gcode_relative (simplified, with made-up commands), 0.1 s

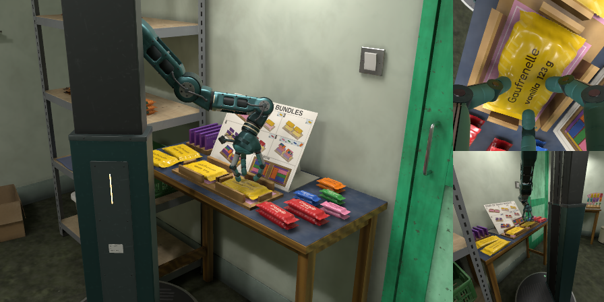R 30 -421 69, 0 0 -100, 65 -76 0, 50, tips 0 -34 153, 29 17 152, -29 17 153. Base. Camera -1532 -385 730, 94 2 -34, 2 -100 1

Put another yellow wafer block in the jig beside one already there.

G91 G1 X-2.1 Y0.2 Z0.9 A-0.7 B0.0 C1.5 S51.3
M100 (thumb) 0.0 -1.7 -0.1
M100 (middle) -1.7 0.5 0.2
